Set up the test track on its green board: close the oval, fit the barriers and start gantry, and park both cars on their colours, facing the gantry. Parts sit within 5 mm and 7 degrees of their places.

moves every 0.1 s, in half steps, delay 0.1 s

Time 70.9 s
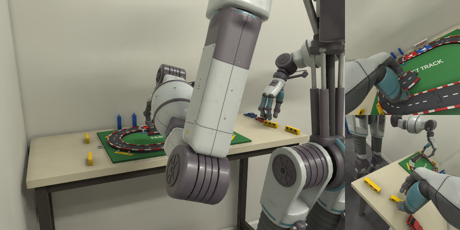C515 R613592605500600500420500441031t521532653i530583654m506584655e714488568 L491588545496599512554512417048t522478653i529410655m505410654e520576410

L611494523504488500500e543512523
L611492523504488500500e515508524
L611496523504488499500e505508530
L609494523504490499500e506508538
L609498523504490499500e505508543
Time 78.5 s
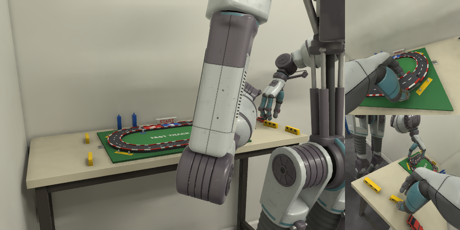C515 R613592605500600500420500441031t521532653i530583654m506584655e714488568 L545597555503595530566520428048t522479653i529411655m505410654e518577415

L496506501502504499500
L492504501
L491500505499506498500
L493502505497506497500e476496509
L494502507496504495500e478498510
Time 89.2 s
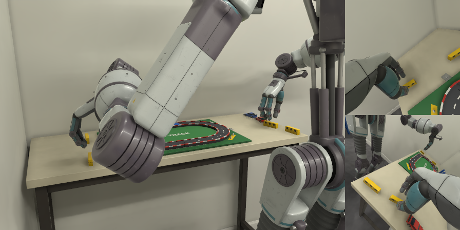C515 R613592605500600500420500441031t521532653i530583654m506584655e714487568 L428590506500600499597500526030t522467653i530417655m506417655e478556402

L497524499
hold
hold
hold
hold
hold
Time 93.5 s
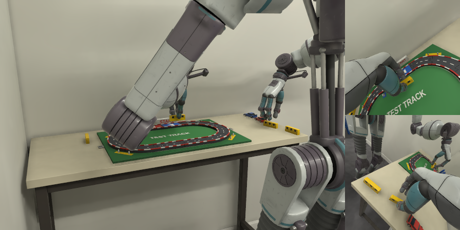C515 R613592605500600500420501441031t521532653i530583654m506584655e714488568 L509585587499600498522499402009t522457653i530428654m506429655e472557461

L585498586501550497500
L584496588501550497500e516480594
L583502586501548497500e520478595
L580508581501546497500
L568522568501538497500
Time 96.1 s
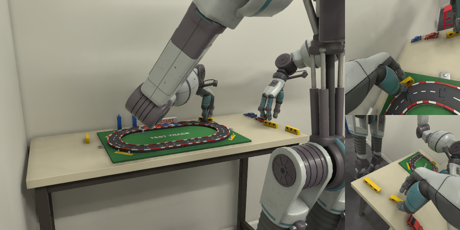C515 R613592605500600500420500441031t521532653i530583654m506584655e714488568 L540598617499600502458502409009t521458653i530428654m506429655e481553490

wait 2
Lt501491497i500505498m500504498
L500498500t499500500i500501500m500501500
Lt500501500i500499500m500499500
hold
Lt500500499i500499500m500499500
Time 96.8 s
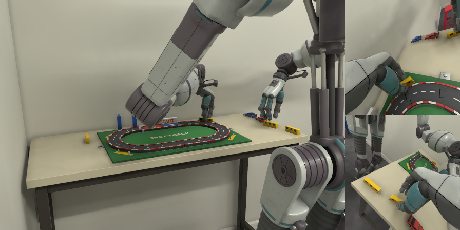C515 R613592605500600500420500441031t521532653i530583654m506584655e714488568 L540598617499600503458502409013t521460653i530427654m506428655e481553490

L500496500i500499500m500499500
L499482498t500504500i500495500m500495500
L498468494t500507500i500493500m500492499
L490472480496496500500t500505500
L486490469493494498500t500501500
L488510473495494498500
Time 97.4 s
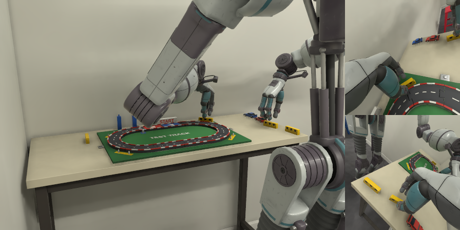C515 R613592605500600500420500441031t521532653i530583654m506584655e714488568 L538593614500600501459501409026t521466653i530420655m506420654e479553488

L495518487
L497522499
L500522500
L500520500
hold
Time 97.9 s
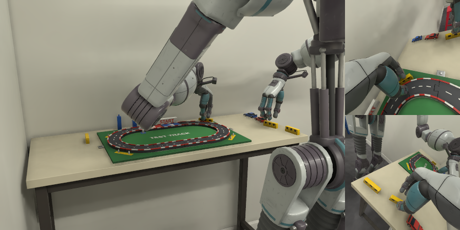C515 R613592605500600500420500441031t521532653i530583654m506584655e714487568 L537595612501600501461501408024t521465653i530421654m506420654e479554486

Li500497501
Lm500499501
hold
Li500496502
hold
Li500495502
hold
R500506504 L499508498i500494501m500499501
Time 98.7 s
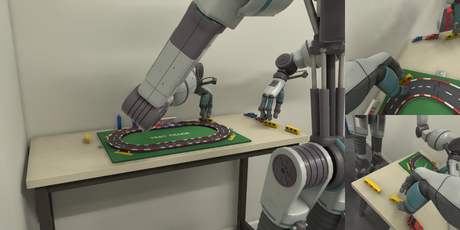C515 R613592604500600500420500441031t521532653i530583654m506584655e714488568 L537595612502600501461502408024t521465653i530421654m506420654e479554485

R500518506 L499490498
R500528506500498500500 L489468489497496503500t500504500i500491501m500495500
R500528506 L473444474499488503500t500507500i500491500m500492500
R499522503t500504500i500498501m500496500 L452440452498478501500t500510500i500493499m500491499
R499514496t500505500i500496501m500495500 L437456429498470501500t501511500i500493499m500491499
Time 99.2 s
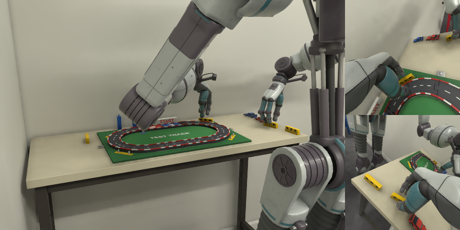C515 R613598606500600500420500440031t521533653i530583654m506583655e712491569 L534588609500600500466500406038t521470653i530410655m506413655e475553482

R499506496t500505500i500495500m500495500 L427470418498466501500t501511500i500492500m500491500
Rt500505500i500493500m500495500 L424478415500464500500t500511500i500491500m500490500
Rt500505500i500493500m500495500 L424482417498464501500t500509500i500492500m500491500
Rt500505500i500494500m500494500 L424484417498464501500e463490411
Rt500505500i500493500m500494500 L422482418498464501500
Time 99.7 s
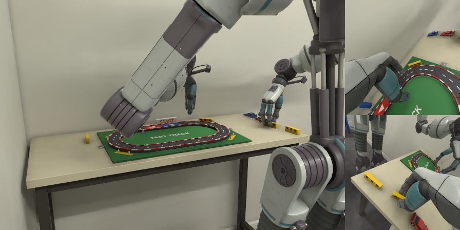C515 R613599606500600500420500440014t522541653i529574655m506575655e712491569 L515580588500600500495500400067t521486653i530398655m506398654e465552459

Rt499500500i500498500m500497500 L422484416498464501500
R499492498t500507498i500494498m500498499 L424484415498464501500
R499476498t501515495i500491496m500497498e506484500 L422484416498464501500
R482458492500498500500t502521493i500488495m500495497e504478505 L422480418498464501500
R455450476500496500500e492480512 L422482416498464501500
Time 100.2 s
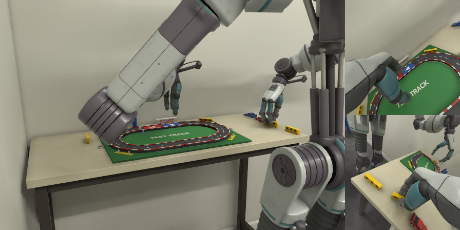C515 R613595606500600501420501440009t521542653i530571655m506573655e713488569 L496575568501600501527500404070t521487653i530397655m506397654e457547437

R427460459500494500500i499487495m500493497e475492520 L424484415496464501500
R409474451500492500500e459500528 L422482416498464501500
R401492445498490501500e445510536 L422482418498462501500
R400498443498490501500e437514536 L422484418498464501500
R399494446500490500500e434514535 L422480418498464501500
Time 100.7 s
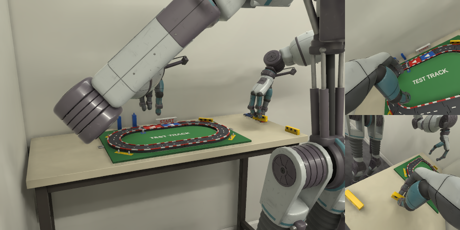C515 R592588595500600500424500435009t521543653i529571655m505572655e702489576 L476570547501600500556500417070t521487653i530397655m506397654e452538416

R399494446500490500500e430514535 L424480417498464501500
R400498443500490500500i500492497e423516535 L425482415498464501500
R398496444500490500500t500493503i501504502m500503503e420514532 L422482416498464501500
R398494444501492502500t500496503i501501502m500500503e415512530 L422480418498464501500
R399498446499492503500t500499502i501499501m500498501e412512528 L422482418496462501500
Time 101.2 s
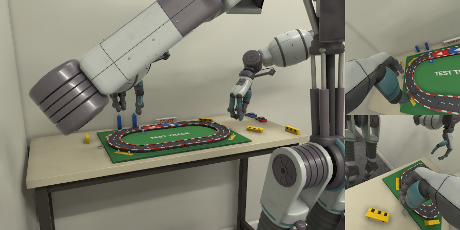C515 R566587581501600501430501428000t522549652i529567654m506568654e682492585 L457565526501600501579500438070t521487653i530397655m506397654e451527396

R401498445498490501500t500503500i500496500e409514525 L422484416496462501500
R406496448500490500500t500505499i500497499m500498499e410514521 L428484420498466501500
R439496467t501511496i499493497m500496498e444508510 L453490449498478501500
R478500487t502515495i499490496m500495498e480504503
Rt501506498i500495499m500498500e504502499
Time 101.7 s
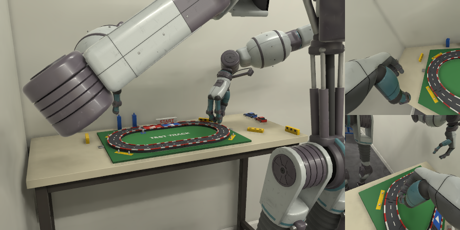C515 R545586569501600501435501424000t521552652i530565654m506563653e665494590 L441561509501600500592499460070t521487653i530397655m506397654e456525385

Rt501500500i500499500m500501501
R501498502500500500500t500499500i500501500 L501498502500500500500
Rt500489502i500514503m501496494
Rt500474504i498534504m502486475
Rt501455503i496546502m502487454
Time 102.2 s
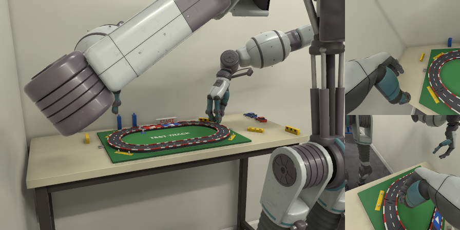C515 R546586570501600501435501424002t521545654i530575657m506559649e665494590 L441560509501600500592499461070t521487653i530397655m506397654e456525385

Rt501450498i495540497m502497453
Rt501463495i494527494m501504472
Rt500480495i496517495
Rm500502496
Rm500502496
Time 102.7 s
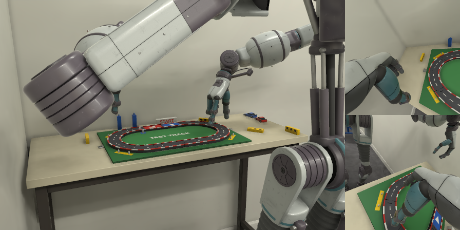C515 R546586570501600501435501424080t522488652i522624655m509552597e665494590 L441561509501600500592499460070t521487653i530397655m506397654e456525385

hold
hold
hold
hold
hold
R508498504506508498500t500508502i499498501
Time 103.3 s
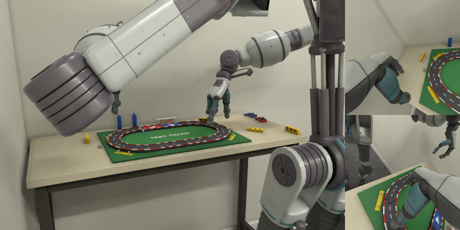C515 R546586570501600501435501424084t522487651i522628653m509554593e665494590 L441561509501600500592499460070t521487653i530397655m506397654e456525385

R520498508511520496500t500511502i499495501
R534498511519534493500t500513501i500492501
R545502513524544491500t500512500i500491500
R552500515528548494500t500504500i500491500
R552500515530550495500t500503500
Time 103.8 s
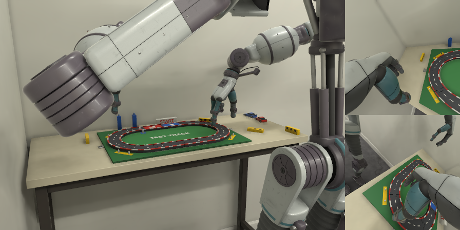C515 R555586573509598516416516448062t522503653i522616654m509554593e674486589 L441561509501600500592499460070t521487653i530397655m506397654e456525385

R552500515533550498500t500503500
R552500515534550500500t500501500i500498500
R556500518537550503500t500504500i500495500
R556502519540550504500t499500500i500498500
R556504519543550505500
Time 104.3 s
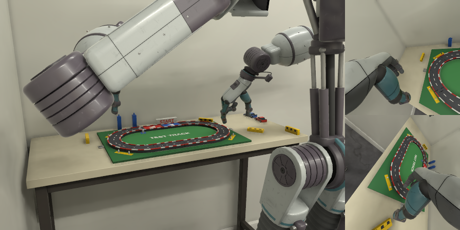C515 R569586578520590538403524495056t522506653i522610654m509554593e689493582 L441561509501600500592499460070t521487653i530397655m506397654e456525385

R556504518543550507500t500499500
R556504518545548511500e528562462
R556508518545544513500e523560464
R551522517543538512500e513562465
R545540513536532510500e504564466
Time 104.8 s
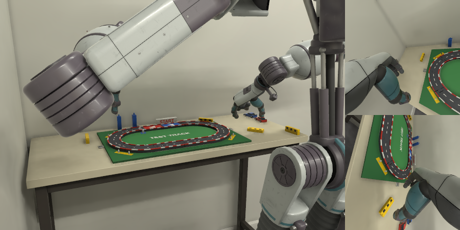C515 R583587584531576557408508539057t521505653i522611654m509554593e697508573 L441561509501600500592499460070t521487653i530397655m506397654e456525385

R529546508526520505500e497550475
R514544503513508501500e493534486
R503530503506502500500
R502516499
hold
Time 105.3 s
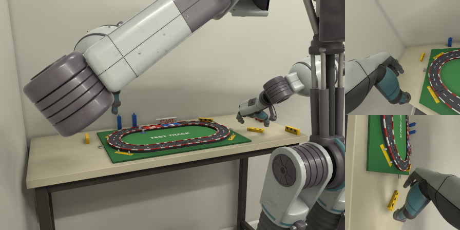C515 R587595585534570563412499548057t521505653i522611654m509554593e696515569 L441561509501600500592499460070t521487653i530397655m506397654e456525385

hold
R500502500
hold
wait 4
R502502499
hold
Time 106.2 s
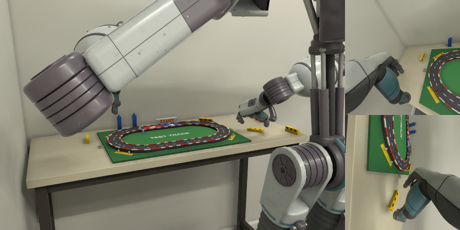C515 R587595585534570563412499548057t521505653i522611654m509554593e696515569 L441561509501600500592499460070t521487653i530397655m506397654e456525385

hold
hold
R506508504499502498500
R511518507
R511526507498502501500
R507526502498502501500
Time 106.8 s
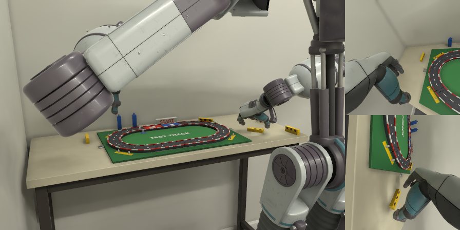C515 R589598586535570562413500549057t521505653i522611654m509554593e697516568 L441561509501600500592499460070t521487653i530397655m506397654e456525385

R503524501
R498522501
R498514501
hold
hold
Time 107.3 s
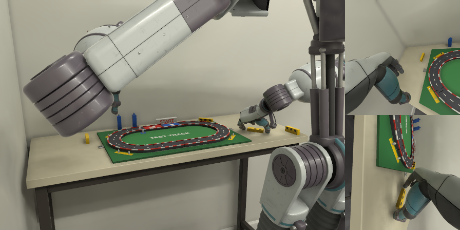C515 R589602586535570562413500549057t521505653i521611654m509554593e696518567 L441561509501600500592499460070t521487653i530397655m506397654e456525385

Rt500502500i500497500
Rt500505500i500494500
hold
Rt500505500i500494500
Rt500505500i500494500
Ri500494500
Rt501504500i501494500
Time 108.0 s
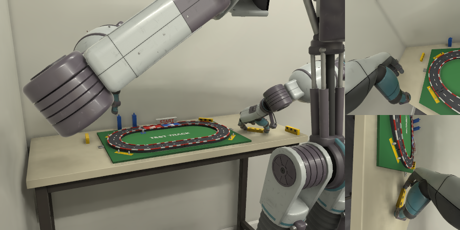C515 R589602586535570562413500549046t521512653i521602654m509554593e696518567 L441561509501600500592499460070t521487653i530397655m506397654e456525385

Rt501505500i501495500
Rt501504500
Rt501511500i502489500m500500497
Rt501518499i502482499m500499496
Rt501519498i502481498m500500496
Rt501520497i502479497m500500496
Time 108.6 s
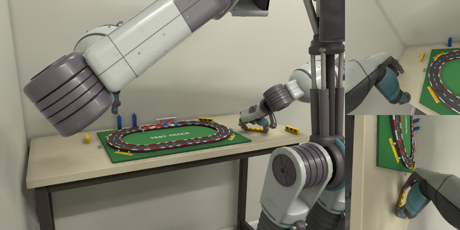C515 R589602586535570562413500549042t521514653i521599655m509554589e696518567 L441561509501600500592499460070t521487653i530397655m506397654e456525385

Rt502520498m500500496
R500498500m500500496
R500484500498500501500i503480497m500500496e502486506
R501470502494500502500e510476509
R500466504486500507500t501520498m500500496
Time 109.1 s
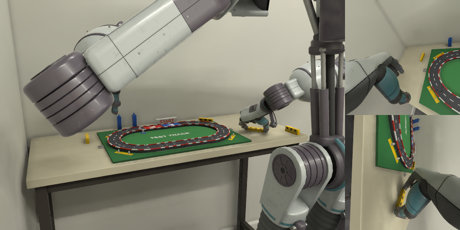C515 R589599586535571561413500549042t521514653i521599654m509554583e697516568 L441560510501600500592499460070t521487653i530397655m506397654e456525385

R501476502474500512500
R501480504467500514500
R502486506463498516500m500501498
R502490506462498518500
R500490506462498518500
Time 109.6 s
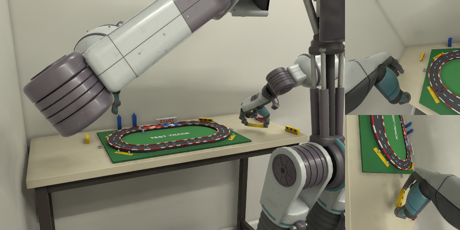C515 R589596586525588540412503548042t521514653i521599654m509555579e707506567 L441561509501600500592499460070t521487653i530397655m506397654e456525385

R500492506460498519500e535450496
R500492506460498519500e531450497
R503492507460500519500
R502494506460500519500
R503494507462498518500
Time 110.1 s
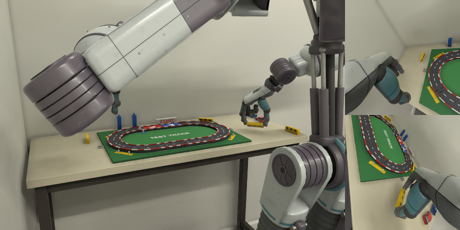C515 R589594586509599508411505546042t521514653i521599654m509555579e714495566 L441561509501600500592499460070t521487653i530397655m506397654e456525385

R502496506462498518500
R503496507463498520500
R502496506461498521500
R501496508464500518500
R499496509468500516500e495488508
